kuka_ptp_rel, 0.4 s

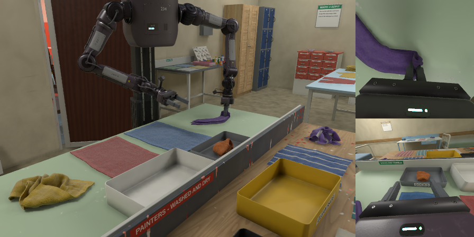R joints 1 36 -72 102 38 -6 -157, 403 0 198, 83 49 -27, 51 -86 0, 80. L joints 40 76 -116 88 -11 -4 130, 205 451 16, 5 -9 -99, -53 84 -11, 6. Torso joints 946. Base. Camera 1564 -671 562, -83 46 -31, 49 87 0

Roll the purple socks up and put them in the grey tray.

R: PTP_REL {A1 -0.05, A2 0.07, A3 -0.01, A4 0.04, A5 0.05, A6 0.07, A7 0.01}
L: PTP_REL {A1 1.35, A2 5.91, A3 1.25, A4 5.64, A5 -0.74, A6 1.06, A7 -2.29}
L: GRIP(4.0)
